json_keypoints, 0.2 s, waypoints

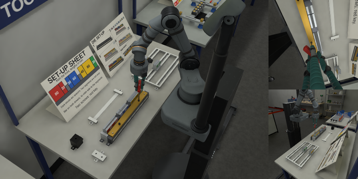R 384 8 1040, 1 0 -100, 89 45 1, 27. Base. Camera -223 1033 2295, 36 -58 -73, -85 -53 0
{"arm": {"points": [383.0, 8.3, 1160.4, 363.3, -2.5, 1040.2, 404.9, 18.7, 1040.5]}, "base": [0.0, 0.0, 0.000]}

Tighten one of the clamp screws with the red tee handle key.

{"arm": {"points": [383.7, 4.7, 1160.4, 365.7, 5.5, 1040.3, 402.7, 4.7, 1040.4]}, "base": [0.0, -0.6, 0.000]}
